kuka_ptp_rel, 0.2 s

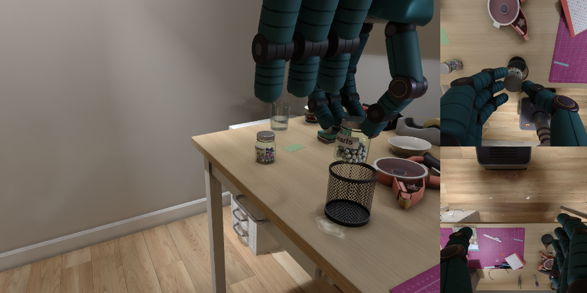R joints -31 43 -5 94 -18 54 -50, 646 97 309, 0 0 -100, 0 100 0, 202, tips 0 -119 232, 37 116 235, 0 116 235, -37 116 235. L joints 1 57 -14 60 -12 61 88, 867 337 199, 0 4 -100, 0 -100 -4, 40, tips 0 34 232, 37 -25 233, 0 -34 236, -37 -26 233. Torso joints 127. Camera 460 -15 351, 37 85 -38, 91 -41 -4

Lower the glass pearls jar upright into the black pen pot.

L: PTP_REL {A1 -0.48, A2 0.08, A3 -0.04, A4 0.32, A5 0.01, A6 -0.21, A7 0.50}
L: GRIP(25.7)
